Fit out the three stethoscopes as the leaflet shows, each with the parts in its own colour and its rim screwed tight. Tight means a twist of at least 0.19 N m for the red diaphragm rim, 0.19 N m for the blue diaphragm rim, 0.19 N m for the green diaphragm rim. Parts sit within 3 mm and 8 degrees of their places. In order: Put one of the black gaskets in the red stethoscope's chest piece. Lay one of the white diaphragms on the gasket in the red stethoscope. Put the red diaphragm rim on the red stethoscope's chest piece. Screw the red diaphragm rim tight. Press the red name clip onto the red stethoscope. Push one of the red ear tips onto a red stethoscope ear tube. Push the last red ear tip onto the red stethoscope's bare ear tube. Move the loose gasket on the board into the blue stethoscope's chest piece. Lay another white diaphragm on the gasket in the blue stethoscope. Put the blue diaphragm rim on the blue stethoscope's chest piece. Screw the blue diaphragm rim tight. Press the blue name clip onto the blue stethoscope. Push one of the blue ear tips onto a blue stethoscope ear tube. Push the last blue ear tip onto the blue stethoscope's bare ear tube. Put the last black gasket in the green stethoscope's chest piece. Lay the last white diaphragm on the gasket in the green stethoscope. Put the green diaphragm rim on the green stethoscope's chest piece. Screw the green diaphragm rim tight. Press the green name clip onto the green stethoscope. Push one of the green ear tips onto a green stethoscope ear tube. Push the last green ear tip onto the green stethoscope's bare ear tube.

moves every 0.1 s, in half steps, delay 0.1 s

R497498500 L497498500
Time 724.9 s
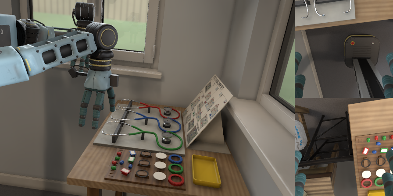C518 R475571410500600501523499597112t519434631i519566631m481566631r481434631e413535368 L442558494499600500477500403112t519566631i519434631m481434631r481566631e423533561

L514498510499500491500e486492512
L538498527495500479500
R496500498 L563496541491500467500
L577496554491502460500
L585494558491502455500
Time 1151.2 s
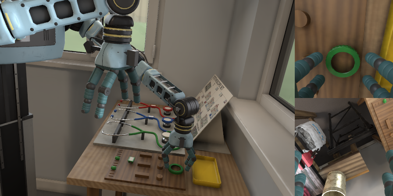C518 R488548376500600501556499583112t519434631i519566631m481566631r481434631e416513358 L541626441500600500600500490057t519537631i519464631m481464631r481536631e488542490

hold
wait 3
L495496503
hold
hold
hold
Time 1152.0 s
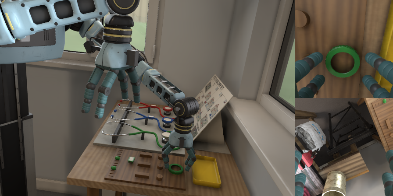C518 R488548376500600501556499583112t519434631i519566631m481566631r481434631e416513358 L541626441500600500599500490057t519537631i519464631m481464631r481536631e488543490

hold
L494506502
L493514505
L493518505
L495518503
L494512502
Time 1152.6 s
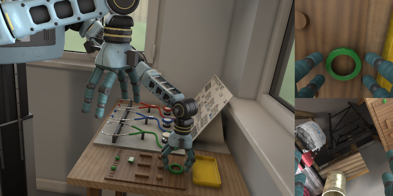C518 R488548376500600501556499583112t519434631i519566631m481566631r481434631e416513358 L541628442500600500600500490057t519537631i519464631m481464631r481536631e487543490

L496508501
L497504502
hold
hold
hold
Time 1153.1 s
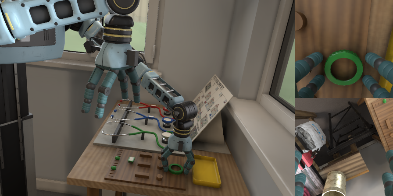C518 R488548376500600501556499583112t519434631i519566631m481566631r481434631e416513358 L541630442500600500600500490057t519537631i519464631m481464631r481536631e486543488

hold
Lt500495500i500505500m500505500r500495500
hold
Lt500495500i500505500r500495500
L497500502t500495500i500505500m500505500r500495500
Lt500496500i500505500m500505500r500496500
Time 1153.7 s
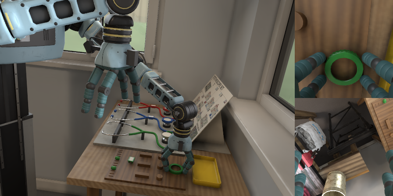C518 R488548376500600501556499583112t519434631i519566631m481566631r481434631e416513358 L541630442500600500600500490048t519532631i519468631m481466631r481532631e486543488

Lm500505500
Lt500499500i500502500m500502500
Lt500498500i500503500m500502500r500497500
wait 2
L496498501r500497499
L496494501
L494490502
L495484503
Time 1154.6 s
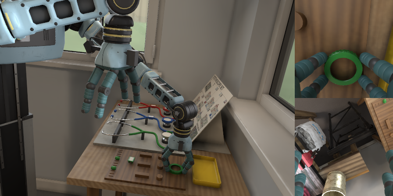C518 R488548376500600501556499583112t519434631i519566631m481566631r481434631e416513358 L541630442500600500600500490043t519529631i519470631m481469631r481529631e486543488

hold
L497490502i500503499
hold
Lr500498500
hold
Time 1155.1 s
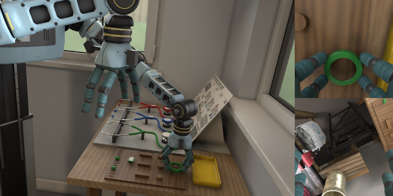C518 R488548376500600501556499583112t519434631i519566631m481566631r481434631e416513358 L541628442500600500600500490043t519529631i519470631m481469631r481529631e487543490

hold
L496476515
L494454533
L492436562
L489432588
